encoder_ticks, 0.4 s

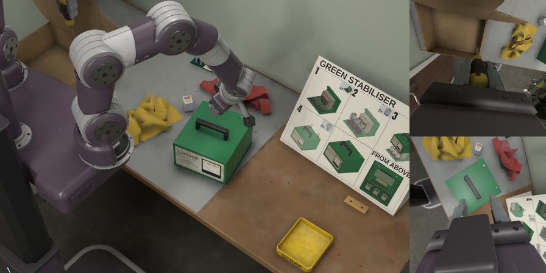R joints 27 6 63 81 51 39 -152, 428 -248 1100, 27 42 -87, 96 -19 21, 54. L joints 21 9 31 100 0 39 160, 395 319 1167, 1 0 -100, 1 -100 0, 33. Torso joints 903. Base. Camera -500 -942 2313, 51 41 -76, 63 -78 0
2353,2113,2765,2967,2633,2497,319,54,2285,2156,2406,3184,2048,2487,3863,33,903,0,0,2048

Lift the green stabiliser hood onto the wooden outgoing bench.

2358,2116,2765,2964,2632,2500,316,54,2280,2153,2406,3186,2045,2487,3870,0,903,-4,57,2048
